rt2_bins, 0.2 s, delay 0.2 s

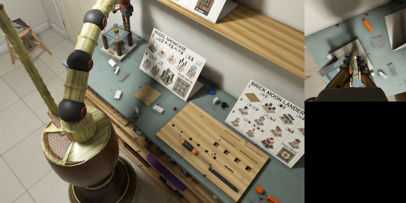R 668 485 188, 0 0 -100, -16 -99 0, 7. Base. Camera -65 -753 1298, 35 47 -81, 79 -61 -1

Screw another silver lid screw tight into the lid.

0 130 130 128 127 128 37 255 128 128 128
